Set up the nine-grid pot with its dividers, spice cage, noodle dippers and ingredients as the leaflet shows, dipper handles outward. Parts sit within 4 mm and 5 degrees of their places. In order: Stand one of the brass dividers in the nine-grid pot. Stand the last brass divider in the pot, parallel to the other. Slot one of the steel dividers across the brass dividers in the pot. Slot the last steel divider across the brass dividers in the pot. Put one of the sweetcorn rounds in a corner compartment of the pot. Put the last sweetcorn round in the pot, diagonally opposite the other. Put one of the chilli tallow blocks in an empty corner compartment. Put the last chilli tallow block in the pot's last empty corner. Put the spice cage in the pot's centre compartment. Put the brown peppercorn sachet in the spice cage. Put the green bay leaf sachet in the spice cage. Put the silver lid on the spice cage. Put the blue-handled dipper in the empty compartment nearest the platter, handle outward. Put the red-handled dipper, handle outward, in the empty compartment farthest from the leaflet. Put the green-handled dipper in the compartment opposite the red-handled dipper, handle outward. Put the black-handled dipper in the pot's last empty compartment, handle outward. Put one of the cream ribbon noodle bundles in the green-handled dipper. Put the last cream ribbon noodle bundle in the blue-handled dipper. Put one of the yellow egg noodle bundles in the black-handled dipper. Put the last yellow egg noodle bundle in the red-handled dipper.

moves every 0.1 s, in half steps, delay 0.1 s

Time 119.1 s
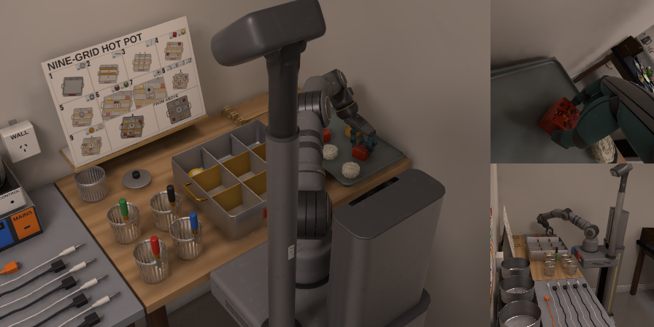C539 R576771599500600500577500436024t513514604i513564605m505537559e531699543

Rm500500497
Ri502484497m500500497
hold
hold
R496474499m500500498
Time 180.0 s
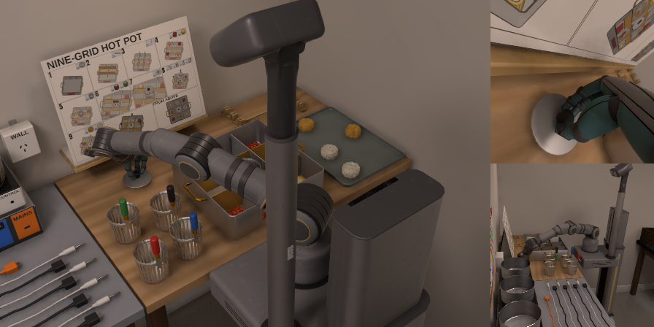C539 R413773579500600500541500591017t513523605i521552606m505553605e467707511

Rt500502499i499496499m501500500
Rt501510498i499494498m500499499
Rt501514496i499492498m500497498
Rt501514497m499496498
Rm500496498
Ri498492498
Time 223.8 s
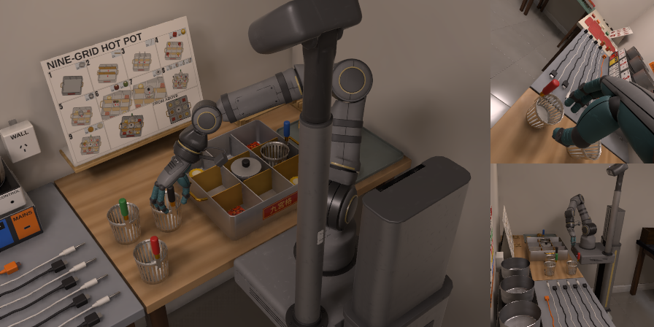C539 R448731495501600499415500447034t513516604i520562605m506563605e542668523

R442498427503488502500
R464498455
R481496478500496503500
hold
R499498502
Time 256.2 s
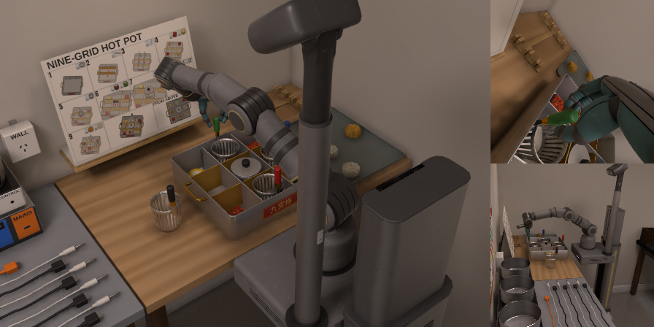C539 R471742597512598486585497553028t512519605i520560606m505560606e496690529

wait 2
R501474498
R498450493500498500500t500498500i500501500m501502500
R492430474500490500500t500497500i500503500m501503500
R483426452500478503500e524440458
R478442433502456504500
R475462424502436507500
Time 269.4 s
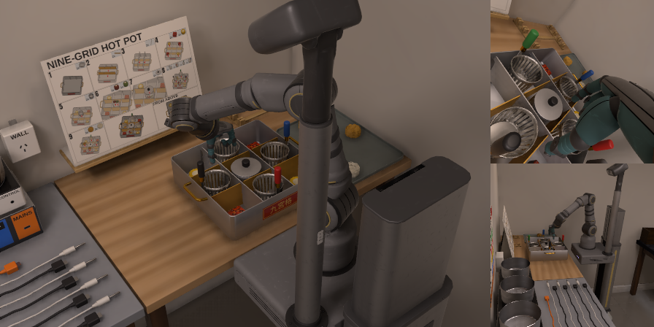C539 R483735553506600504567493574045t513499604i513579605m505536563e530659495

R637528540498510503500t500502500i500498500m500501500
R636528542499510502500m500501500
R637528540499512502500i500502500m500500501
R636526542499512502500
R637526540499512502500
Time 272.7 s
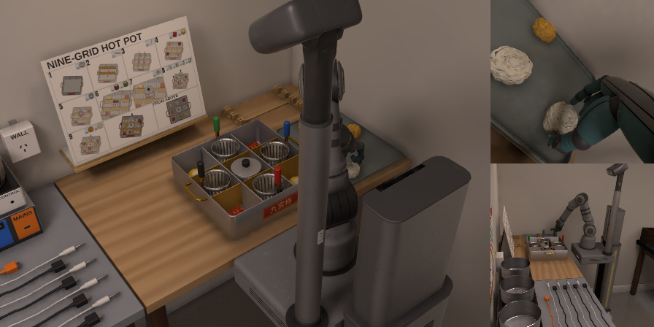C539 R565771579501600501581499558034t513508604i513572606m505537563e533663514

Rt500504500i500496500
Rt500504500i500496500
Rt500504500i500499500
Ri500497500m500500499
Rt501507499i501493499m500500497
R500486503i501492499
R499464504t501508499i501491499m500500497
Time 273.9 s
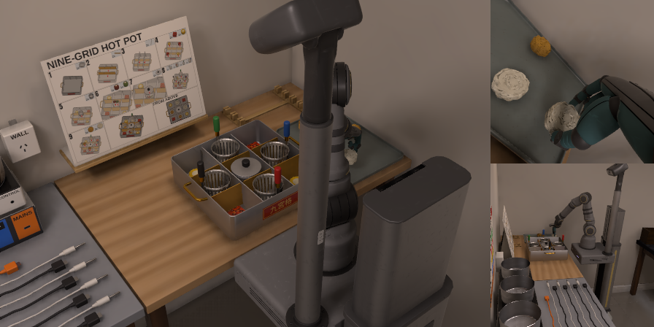C539 R560758583500600501581499558028t513512604i513567605m505537557e535661506

R396464589498492503500m500500498
R390472590498492503500
R386476585496492505500
R380476573496492505500m500500498
R374476558498492506500
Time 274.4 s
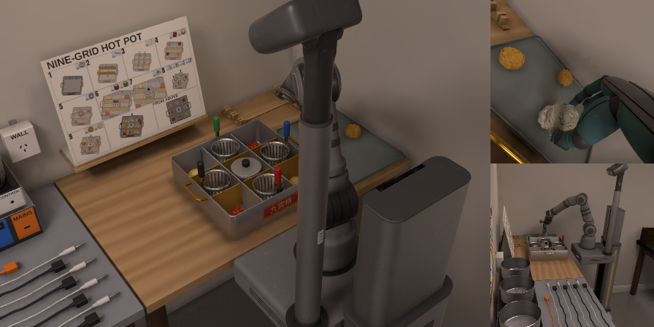C539 R539751600499600498578502562027t513512604i513567605m505537555e528665516

R368474539499492504500
R364472518499492504500
R364472495498492503500
R366474475498492503500
R368474459498492503500
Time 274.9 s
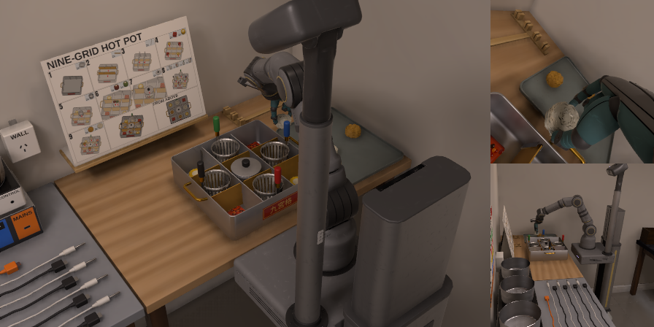C539 R512746605496600497575505566027t513512604i513567605m505537553e521668519

R372476447498492503500
R376480442496494505500
R380486440496492505500
R392504444
R410530453
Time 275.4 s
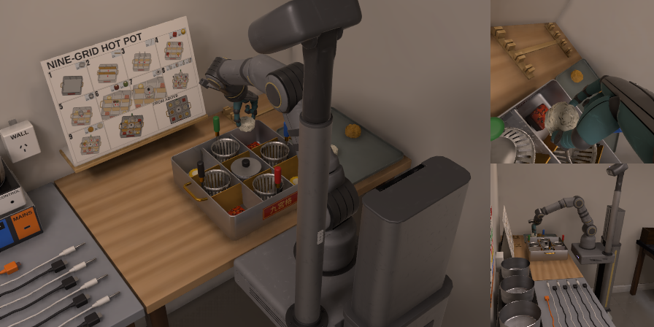C539 R487742595494600495571508570027t513512604i513567605m505537553e515668516

R435556466497498500500
R460572480
R480572490
R494562495
R500542500
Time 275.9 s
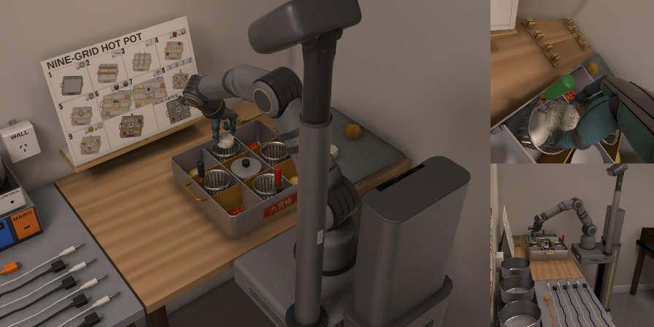C539 R476753589494600493570509571027t513512604i513567605m505537553e509672518

R502522501
hold
hold
hold
hold
hold
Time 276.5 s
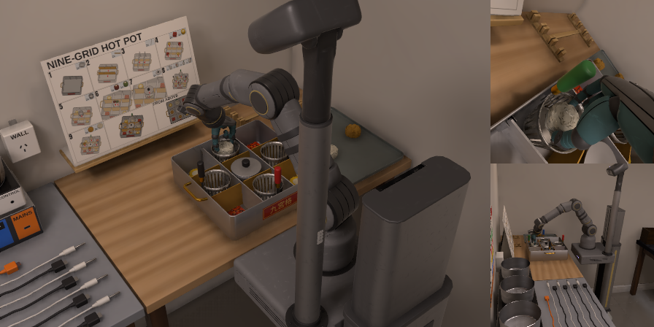C539 R476757589493600493570509571027t513512604i513567605m505537553e509672519

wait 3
R503500500
R506500499t500506500i501494500m500501499
Rt500502500i500498500m500501500
Rt500499500i500501500m500499500
Rt500499500i500501500m500499501
Rt500498500i500502500
Rt500499500i500501500
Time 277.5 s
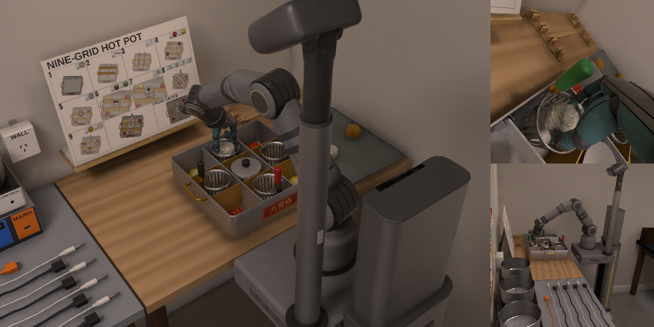C539 R477757589493600493570509571030t512510604i513569605m505537553e509672519

hold
hold
hold
hold
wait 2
R505476504
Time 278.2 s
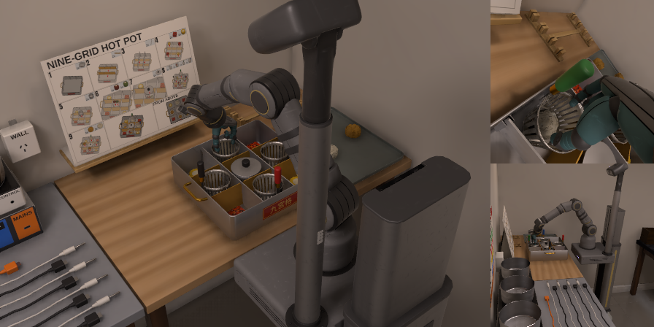C539 R477757589493600493570509571031t512509604i513570605m505537554e509672519

R514454508500498500500t500497500i500502500
R544442525500490497500t500493500i500507500m500500503
R575448544499480494500t500493500m500500505
R603470560499474492500m500499506
R617488568500470490500m500500505
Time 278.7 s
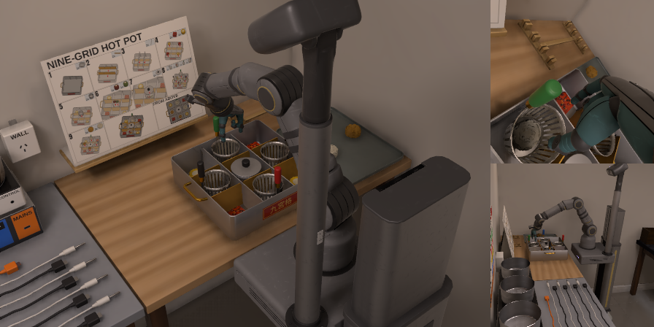C539 R486749594496600493564508576040t512503604i513576605m505536558e515669517

R625502564500468490500m500500504
R630506557502468491500
R634508545502468491500
R638508533502468491500
R640508517503466490500
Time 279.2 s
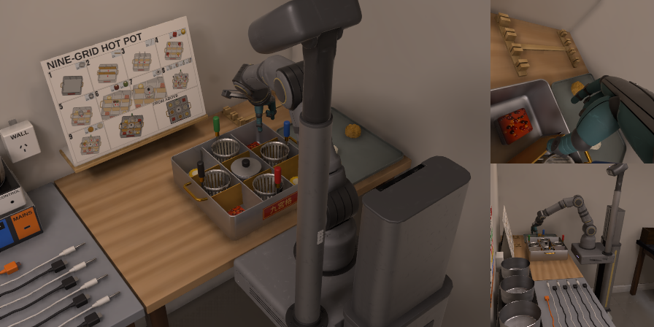C539 R512749605504600493547504588042t512502604i513576605m505536562e523666518

R640508503503466490500
R641508488503468490500
R640512480503468490500
R634520475502470491500
R622532474502470491500
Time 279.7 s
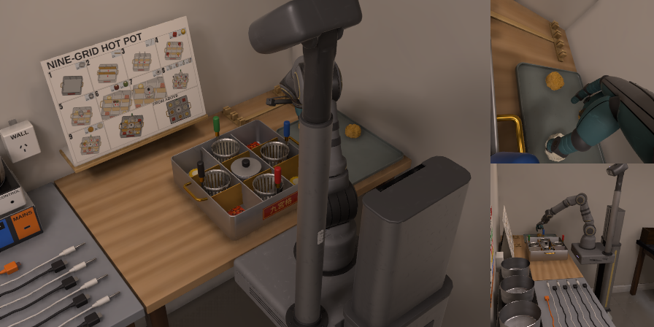C539 R540752603512599497525500597042t512502604i513576605m505536562e533663513

R591544478
R560548487501488496500
R529536494
R511520498
hold
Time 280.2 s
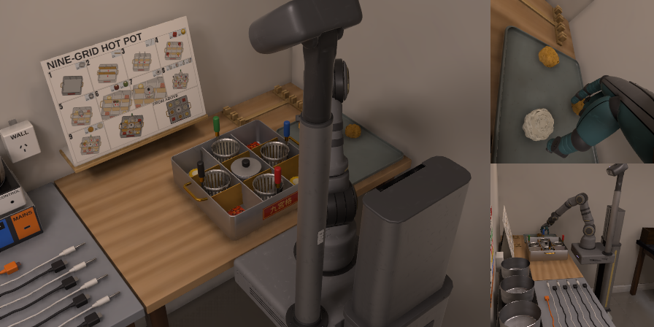C539 R553759601515599498516499599042t512502604i513576605m505536562e535663515

hold
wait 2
R499500502
R499508502
R499526502
R497544500
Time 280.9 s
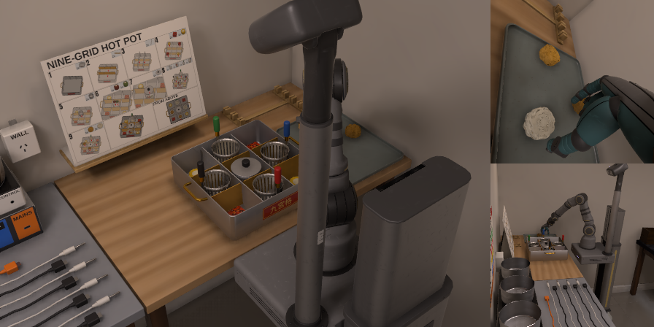C539 R552761601515599499516499599042t512502604i513576605m505536562e534664516

R498556499
R498556499t500506500i500494500
R500546500
R500532500
Rt500504500i500495500
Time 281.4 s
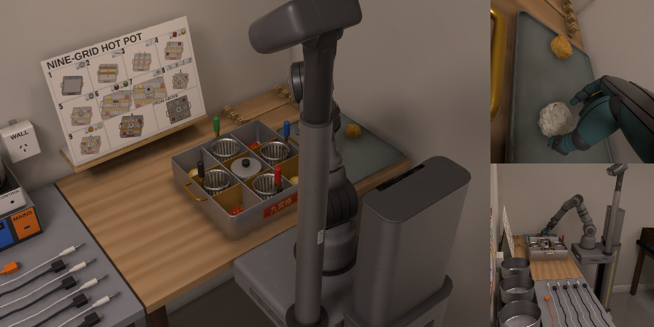C539 R552771601515599498516499599034t512507604i513571605m505536562e527668523

R500508500t500504500i500495500
Rt500504500i500495500
Rt501500500i500499500
Rt500503500i500496500
Rt501508500i501492500m500500498
Rm500500497
R502496501t501509499i501491499
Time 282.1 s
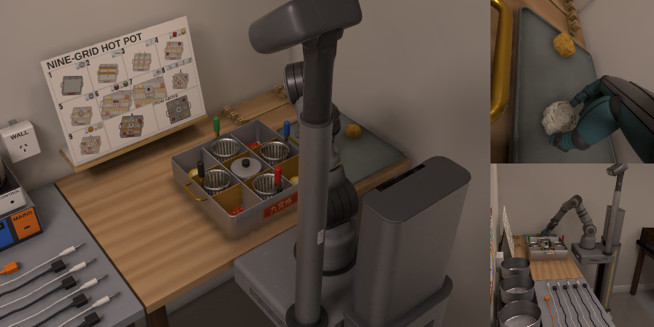C539 R552772600515599498516499599029t513510604i513567605m505536561e526669524

R500474500t500509499m500500497
R499444502m500500497
R499406502
R497376500m500500497
R485358494500496500500
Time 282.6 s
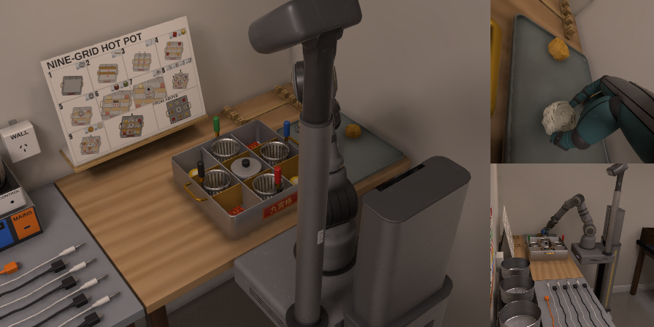C539 R552763601515599498516499599027t512511604i513566605m505536557e534664515

R465358484497488500500
R436374472494474501500m500501498
R409394462492460501500
R389412454490450500500
R376426449490444500500
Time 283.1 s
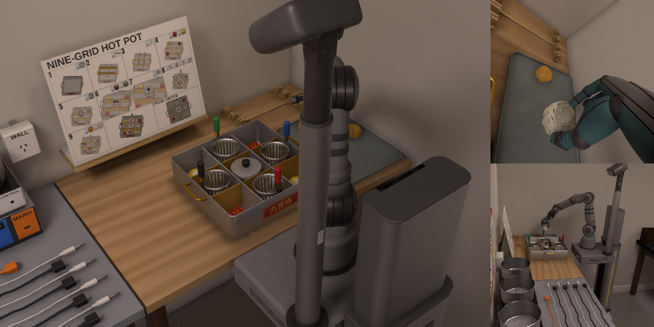C539 R542737596516599499503501600028t512511604i513566605m505537554e537659497

R371434448490444500500
R371444448490444500500
R383472452490448500500
R400508460491456498500
R430552473493470500500
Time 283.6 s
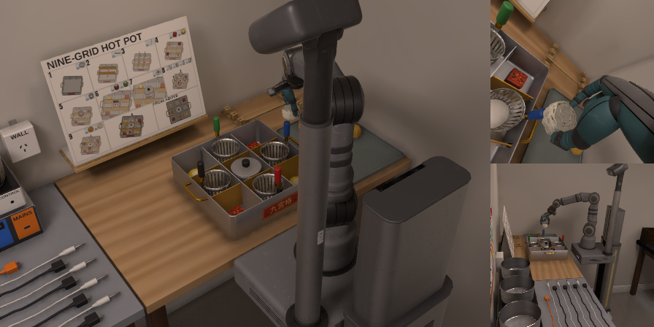C539 R518726586518598499466507594028t512511604i513566605m505537553e538659489

R459584484
R480604493
R494610498
R497608500
R500600500
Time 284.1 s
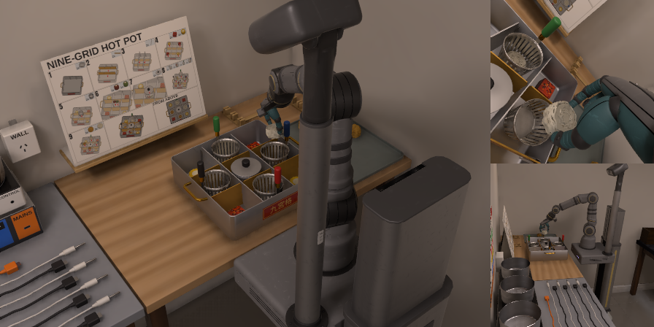C539 R511743583518598498457510590028t512511604i513566605m505537553e536659496

R500580500
R500558500
R500534500
hold
hold
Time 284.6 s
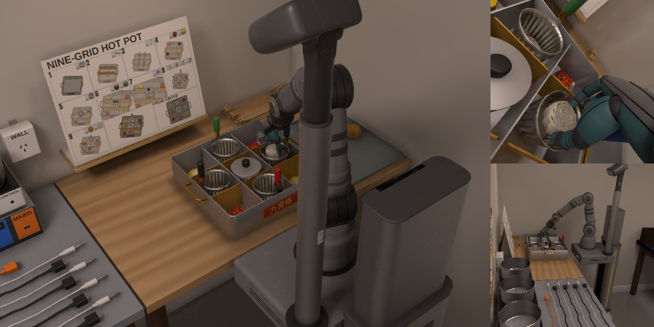C539 R511757583518598498457509590028t512511604i513566605m505537553e534660502

hold
hold
Rt501504500i500496500
Rt500499500i500499500
Ri500501500
Rt500498500i500502500
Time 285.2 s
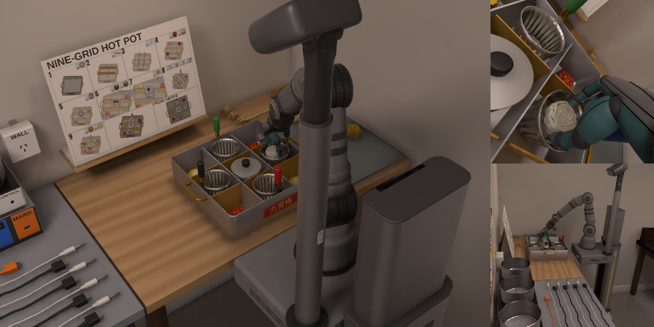C539 R511757583518598498457509590030t512509604i513567605m505537553e534660502

hold
hold
hold
Rt500501500m500499503
Rm500500505
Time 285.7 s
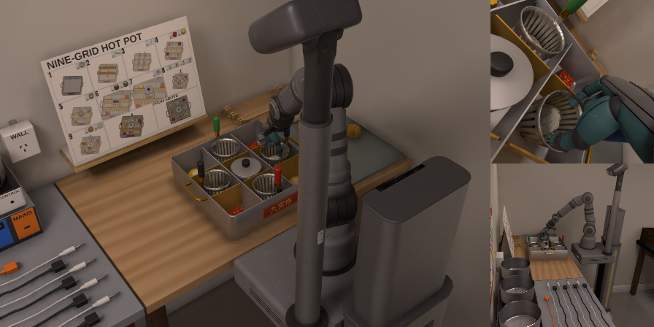C539 R511757583518598498457509590031t512509604i513568606m505537554e534660502

Rm500499506
Rm500500505
Rm500500504
hold
Rm500500502
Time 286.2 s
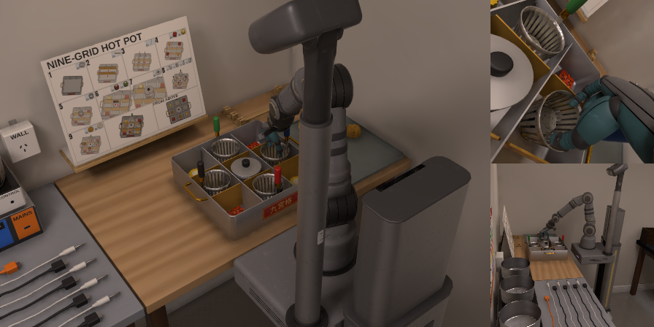C539 R511757583518598498457509590030t512509604i513568606m505536562e534660502

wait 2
R502476501
R502448501
R500410503
R504386505t500498500i500503500
R524382518t500493500i500508500
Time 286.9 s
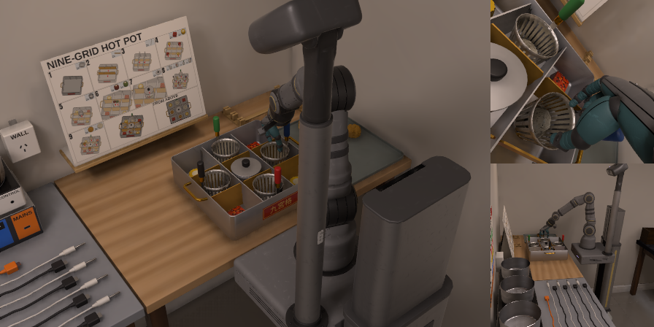C539 R511748583518598499457509590030t512509604i513569606m505536562e536659496

R548396533500502503500
R578440553501504506500
R597486568501504508500
R608524576502504511500
R613542580503506510500
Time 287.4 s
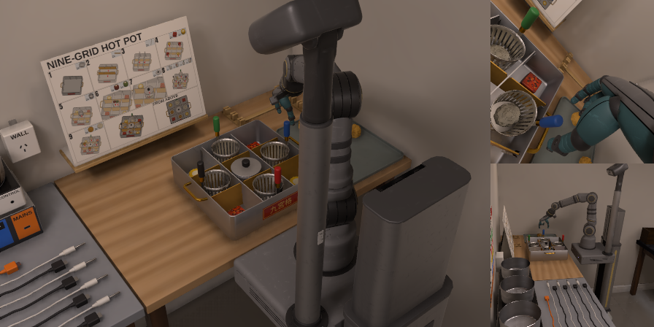C539 R523734591514599498458508591041t512503604i513576606m505536562e537659498

R616548579503506510500
R616550579503506510500
R616550579503504510500
R614550578503504510500
R614550578504504508500
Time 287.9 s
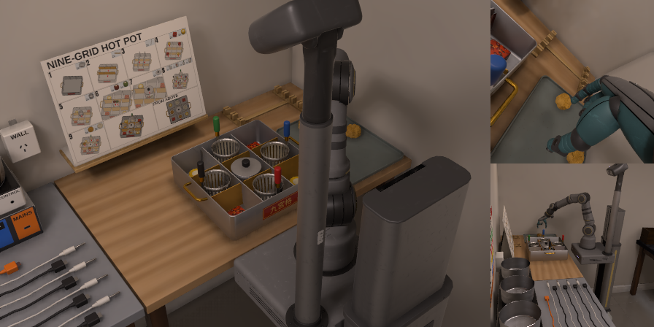C539 R545744607507600499461504592041t512503604i513576606m505536562e540664517

R612552577504506508500e556556592
R608554576503506510500
R602556571503506510500
R581554556504504508500
R556550539
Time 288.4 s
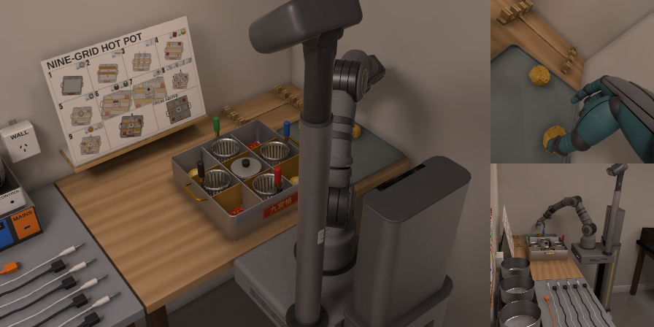C539 R567754622500600500464500593041t512503604i513576606m505536562e551677534

R529534522
R512518511
hold
hold
hold
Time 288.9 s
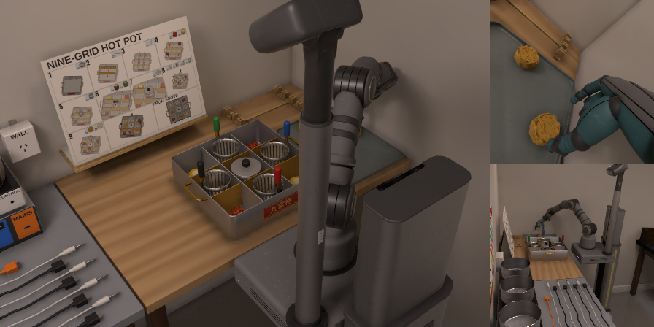C539 R572760626499600501465498594041t512503604i513576606m505536562e554681538

hold
hold
R498498499
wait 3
R500518500
R502534501
R502552501498500499500
R502556501t500504500i500498500
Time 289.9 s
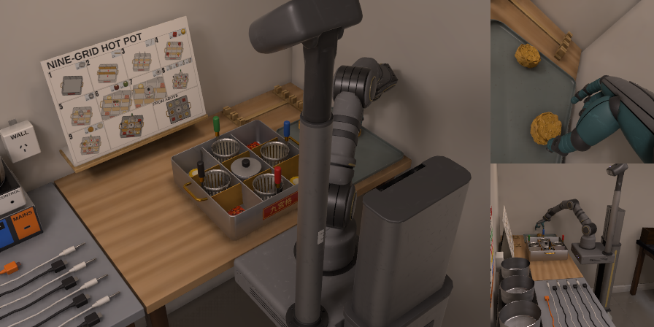C539 R573763626499600501465499594041t512503604i513576606m505536562e554682539

R500552500t500506500i500496500
R500542500i500496500
R500526500t501505500i500496500
Ri500496500
Rt500503500i500496500
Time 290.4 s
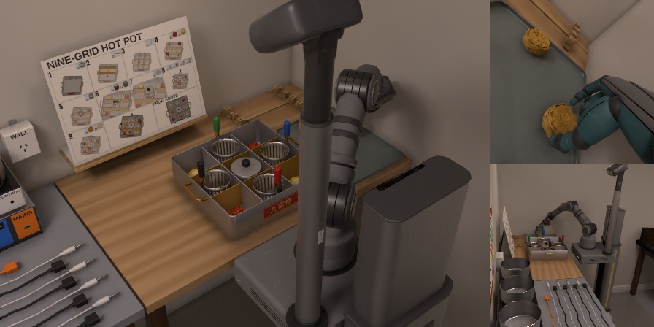C539 R573771626500600501465499594033t513509604i513572606m505536562e556685541

Rt500504500i500496500
Rt500504500i500495500
Rt500502500i500498500
Rt500506500i500494500m500500498
Rt501508499i501492499m500500497
R500486500t501509499i501491499
R500460500m500500497
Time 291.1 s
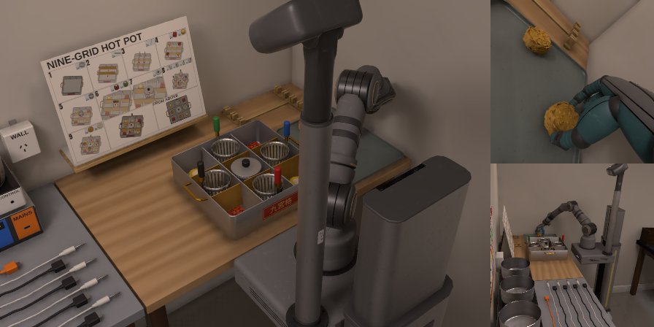C539 R573772626500600501465499594028t513511604i513568605m505536560e556685541

R488426499t500509499m500500497
R468398496
R436396489m500500497
R400414483497498500500
R374442478
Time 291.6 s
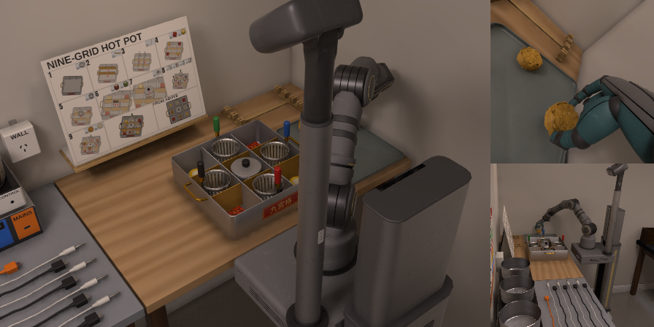C539 R567756625500600501465499594028t513511604i513568605m505537556e550677534

R358464476496496499500m500500498
R352476474
R349482472496496499500
R351484466m500501499
R353484460496496499500
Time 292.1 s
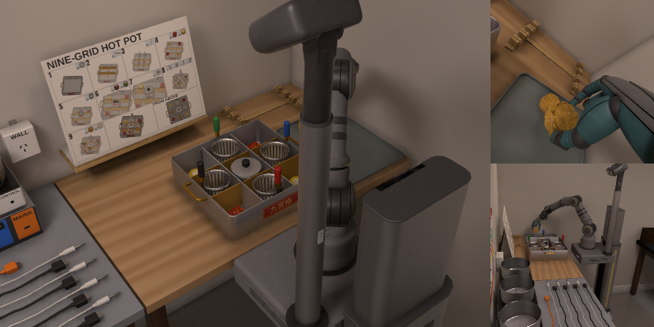C539 R539749620500600499463501593028t513511604i513568605m505537554e538669526

R357484450
R363482440496496499500
R367482428496496499500
R374482418
R382482407497496498500
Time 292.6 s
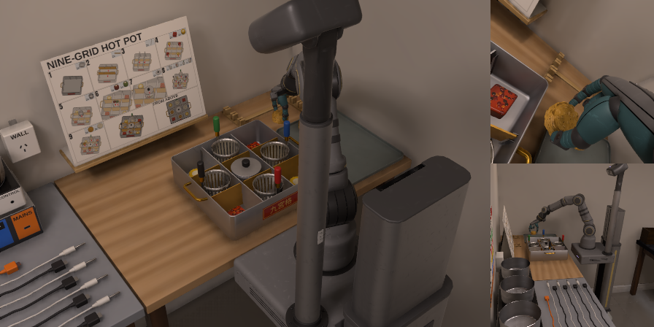C539 R511746608501600497461504592029t513511604i513568605m505537553e530664516

R390484397497498498500
R398484389496498499500
R406484382496498499500
R415484376496496499500
R420484373496496499500
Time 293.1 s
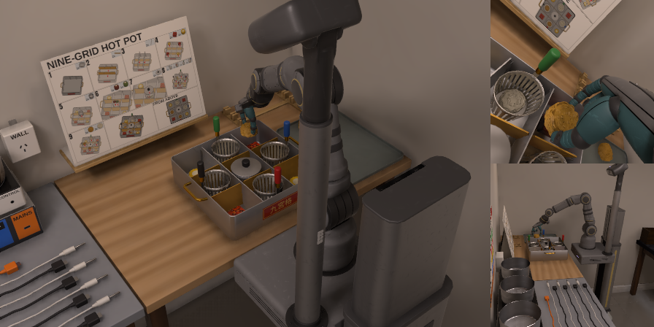C539 R490743587503600495459506591029t513511604i513568605m505537553e531660501

R424486371496498499500
R427488370494498498500t502509499i500492499m500500499
R434504381
R444528398496498499500
R459556424
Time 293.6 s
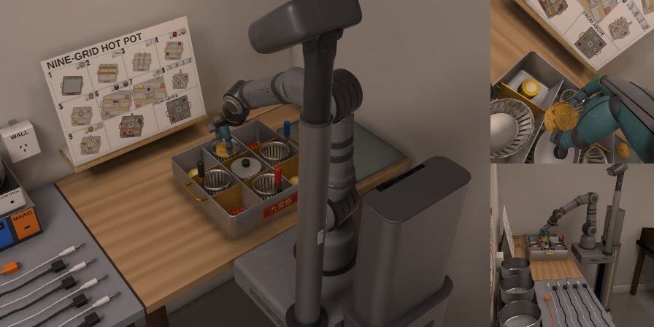C539 R475741562504600492458508590029t514512604i513568605m505537553e537659492

R473576452
R486580475
R494568491t500508499
R498546496
R500524500
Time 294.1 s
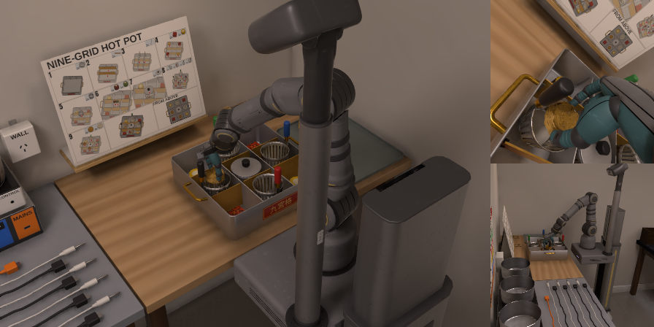C539 R471755553504600491457510590029t514512604i513568605m505537552e532659496

hold
hold
hold
hold
Rt499508499
hold
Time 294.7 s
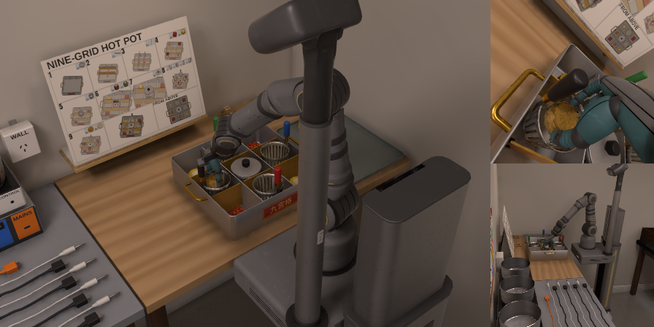C539 R471757553504600491457510590029t514511604i513568605m505537552e531659496

R502500504
hold
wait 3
Rt500504500i500496500
Rt501500500i500499500
Rt500499500i500501500
